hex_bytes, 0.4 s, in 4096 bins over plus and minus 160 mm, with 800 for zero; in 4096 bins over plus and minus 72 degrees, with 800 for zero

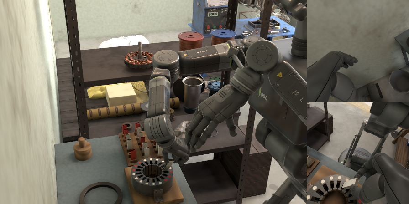R 60 849 1056, -25 94 22, 94 18 29, 5, tips 16 33 123, 16 60 125, 6 45 63, -10 43 56, -22 42 51. L 136 532 751, 0 100 0, 94 0 34, 96, tips 15 12 123, 21 -106 124, 4 -106 125, -13 -107 122, -28 -104 102. Camera 964, 0 50 86, 100 0 0

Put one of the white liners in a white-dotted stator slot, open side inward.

8C2786870704679823FFF80080080080080080080080080080080080080080080080F7FE7FE800800800000800800800800800800800800800800800800800800800
